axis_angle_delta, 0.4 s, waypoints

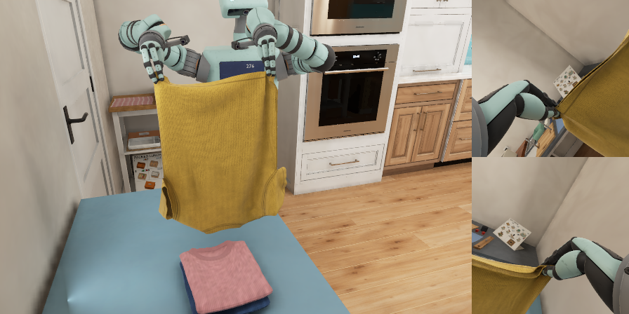R 732 -218 476, 52 24 -82, 85 -18 49, 0, tips 11 36 105, 18 41 105, 4 44 106. L 677 42 476, 49 11 -87, -87 -4 -49, 0, tips 14 -36 105, 18 -43 106, 6 -40 105. Base. Camera 1479 -63 588, -92 2 -39, 3 100 -2

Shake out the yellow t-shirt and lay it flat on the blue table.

right position: 3.5 -0.6 -0.4; rotation: -0.30 -0.88 -0.36 4.8; thumb: 0.6 2.9 -1.6; index: -0.3 -1.8 -1.0; middle: 0.0 -1.2 -0.7
left position: 2.7 -0.7 -0.3; rotation: 0.00 -1.00 0.00 4.4; thumb: 0.3 -3.0 -1.6; index: -0.3 2.1 -1.1; middle: -0.2 0.9 -0.6
base: 0.0 0.0 0.0
